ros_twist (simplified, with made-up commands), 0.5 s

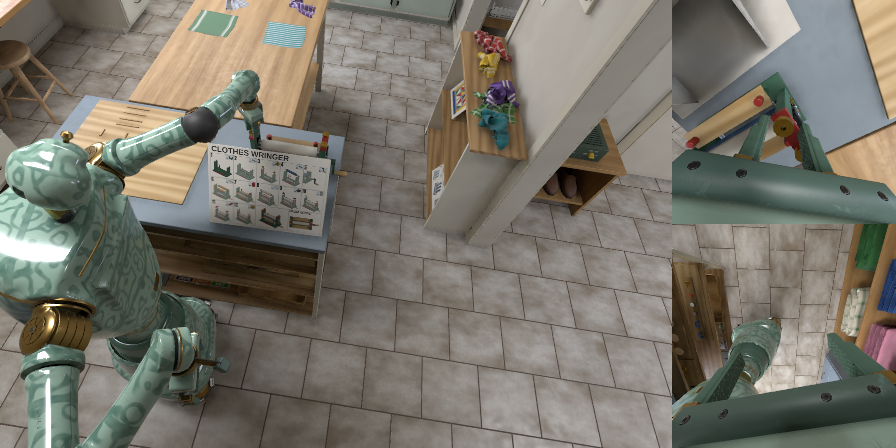R 341 -332 272, 0 0 -100, 0 -100 0, 110. L 461 525 207, 0 0 -100, -51 86 0, 40. Base. Camera 561 -538 1219, 14 53 -84, 99 -12 9

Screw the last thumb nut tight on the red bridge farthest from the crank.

right_twist: {linear: {x: 0.000, y: 0.000, z: 0.000}, angular: {x: 0.00, y: 0.00, z: 0.00}}
right_gripper: {position: 0.110}
left_twist: {linear: {x: 0.001, y: -0.001, z: 0.000}, angular: {x: 0.00, y: 0.00, z: -1.79}}
left_gripper: {position: 0.000}
cmd_vel: {linear: {x: 0.000, y: 0.000}, angular: {z: 0.000}}
